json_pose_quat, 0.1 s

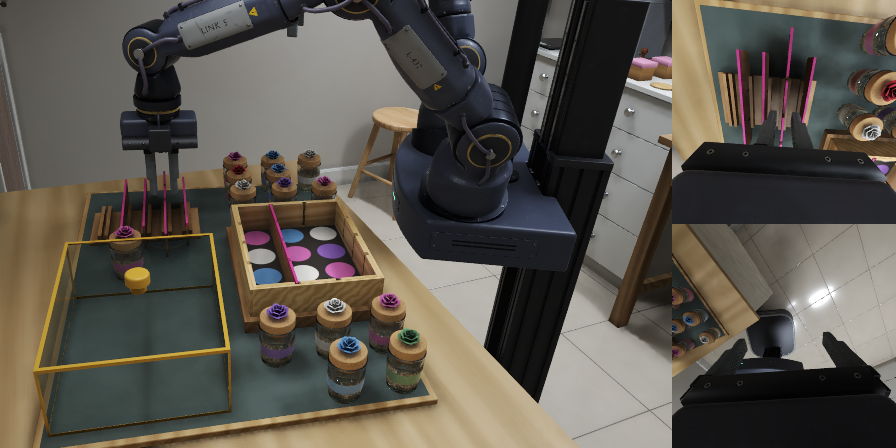R 414 -165 1124, 0 0 -100, 0 -100 0, 110. L 569 284 941, 0 0 -100, -95 -31 0, 20. Base. Camera 266 1158 1384, 2 -87 -48, -100 -6 7
{"right": {"position": [0.414, -0.165, 1.124], "rotation": [0.000, -1.000, 0.000, 0.001], "gripper": 0.110}, "left": {"position": [0.569, 0.284, 0.941], "rotation": [0.000, -0.808, 0.589, 0.000], "gripper": 0.020}, "base": [0.000, 0.000, 0.000]}

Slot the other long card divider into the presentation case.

{"left": {"position": [0.568, 0.286, 0.936]}}
